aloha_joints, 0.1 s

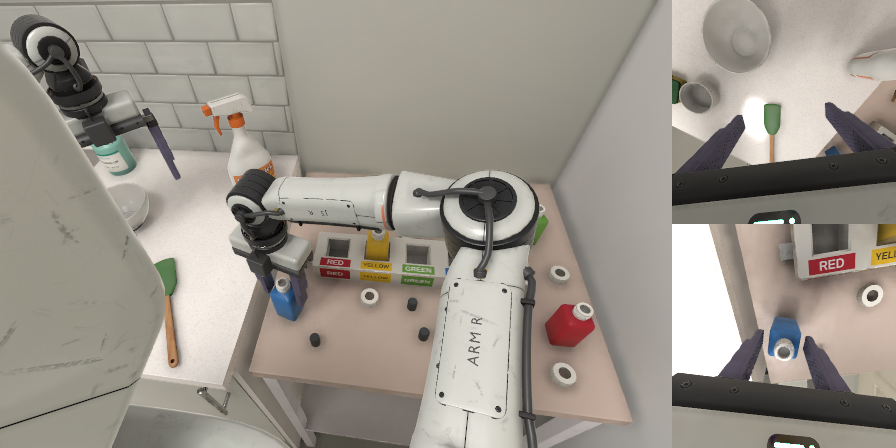R joints 103 14 -106 95 -78 77 -85, 432 -18 935, 0 0 -100, -31 -95 0, 64. L joints 110 38 -92 73 -78 104 -104, 537 261 1098, 0 0 -100, 64 -77 0, 128. Torso joints 369. Base. Camera 98 -192 1538, 64 12 -76, 12 -99 -6
[1.918, 0.665, -1.610, 1.276, -1.359, 1.817, -1.810, 1.00, 1.803, 0.252, -1.848, 1.656, -1.358, 1.338, -1.479, 0.50, 0.369, 0.000, 0.000, 0.000]

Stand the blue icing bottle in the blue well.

[1.917, 0.665, -1.610, 1.276, -1.359, 1.817, -1.810, 1.00, 1.794, 0.251, -1.854, 1.657, -1.369, 1.328, -1.476, 0.50, 0.369, 0.000, 0.000, 0.000]
